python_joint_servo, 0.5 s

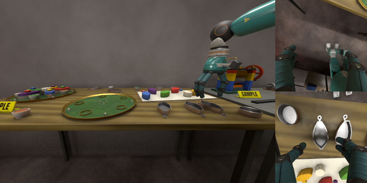R joints 94 99 -74 103 -80 79 124, 473 -428 68, 1 0 -100, 13 99 0, 80, tips 0 -49 146, 12 47 147, -12 47 147. L joints 113 103 -69 137 -69 89 -28, 346 283 155, 1 1 -100, 0 -100 -1, 126, tips 0 75 145, 12 -74 147, -12 -74 147. Torso joints 391. Base. Camera 186 -25 167, 94 -26 -23, -26 -96 0
right.servo_j([1.645, 1.725, -1.290, 1.793, -1.393, 1.382, 2.159])
right.gripper.move(0.080)
right.move_thumb(0.000, -0.049, 0.146)
right.move_index(0.012, 0.047, 0.147)
right.move_middle(-0.012, 0.047, 0.147)
left.servo_j([1.964, 1.790, -1.211, 2.398, -1.209, 1.554, -0.495])
left.gripper.move(0.126)
left.move_thumb(0.000, 0.075, 0.145)
left.move_index(0.012, -0.074, 0.147)
left.move_middle(-0.012, -0.074, 0.147)
torso.move(0.391)
base.move(0.000, 0.000, 0.000)

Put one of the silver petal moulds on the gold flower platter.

right.servo_j([1.627, 1.729, -1.296, 1.804, -1.400, 1.359, 2.161])
right.gripper.move(0.071)
right.move_thumb(0.000, -0.043, 0.145)
right.move_index(0.012, 0.044, 0.147)
right.move_middle(-0.012, 0.044, 0.147)
left.servo_j([1.965, 1.788, -1.211, 2.397, -1.208, 1.555, -0.494])
